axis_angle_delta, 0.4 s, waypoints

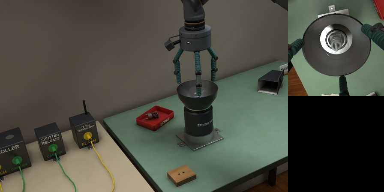R 532 300 1014, 0 0 -100, 85 52 0, 120. Camera -377 885 1538, 82 -35 -45, -44 -89 -10

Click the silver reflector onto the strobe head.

position: 0.1 0.0 -1.8; rotation: 0.84 -0.53 -0.11 0.1
